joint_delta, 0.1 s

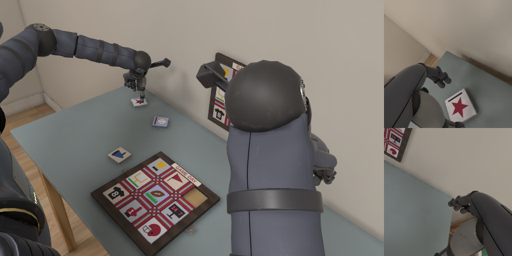R joints 118 72 -74 117 -89 98 -135, 436 -312 377, 0 0 -100, 100 0 0, 96, tips 15 -12 123, 21 106 124, 4 106 125, -13 107 122, -28 104 102. L joints 92 52 -112 74 60 -80 108, 609 487 46, 0 0 -100, -22 -98 0, 72, tips 15 -3 124, 24 -90 126, 6 -90 126, -10 -40 66, -21 -39 59. Torso joints 635. Camera 133 -473 721, 49 61 -62, 81 -58 7

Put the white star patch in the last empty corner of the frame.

Rt500500500 L496500500502498502503495t500496500i500502499m500503499r500500500l500500500
